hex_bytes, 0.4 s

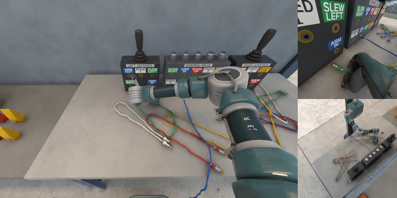R 4 522 482, -19 89 42, 93 2 37, 13, tips 17 27 108, 17 66 107, 7 44 73, -10 40 63, -21 39 58. Base. Head 0 47. Camera 520, 0 73 68, 100 0 0

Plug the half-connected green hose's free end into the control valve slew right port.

8037FC8007E3809849DD98008008008008008008018058187FE7FD83E7FB7FF80C800800800800800
